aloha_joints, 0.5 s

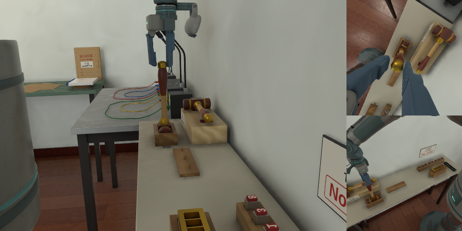R joints 0 58 68 0 54 134, 725 1 1076, -1 1 -100, 71 -70 -1, 36. Torso joints 407. Base. Camera -140 -510 1155, 84 48 -24, 49 -87 -3
[0.001, 1.012, 1.185, 0.009, 0.950, 2.344, 0.40, 0.407, 0.000, 0.000, 0.000]

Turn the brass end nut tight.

[-0.024, 1.019, 1.170, 0.002, 0.952, 1.321, 0.40, 0.407, 0.000, 0.000, 0.000]
